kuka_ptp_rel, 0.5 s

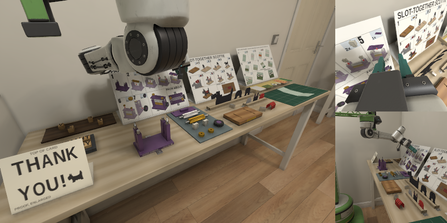R joints -19 80 81 132 -39 -81 -84, 691 -346 228, 59 -56 -58, -52 -81 25, 40. Torso joints 410. Base. Camera 9 172 414, 76 -46 -46, -54 -84 -4

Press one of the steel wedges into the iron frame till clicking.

PTP_REL {A1 19.89, A2 3.98, A3 0.34, A4 -14.31, A5 -10.67, A6 3.99, A7 11.52}
